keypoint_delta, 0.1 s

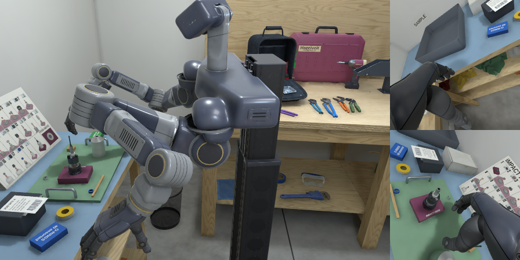R -437 523 1142, 6 100 -6, -78 1 -62, 61, tips 15 10 124, 24 85 125, 6 87 125, -10 40 66, -21 39 60. L -160 516 505, 0 100 0, 100 0 9, 96, tips 15 12 123, 21 -106 124, 4 -106 125, -13 -107 122, -28 -104 102. Base. Camera 699, 0 42 91, 100 -1 0

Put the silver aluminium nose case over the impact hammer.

R509509530486501524505502492t500498500i500500500m500498500r500500500l500500501 L500500500 B500500500
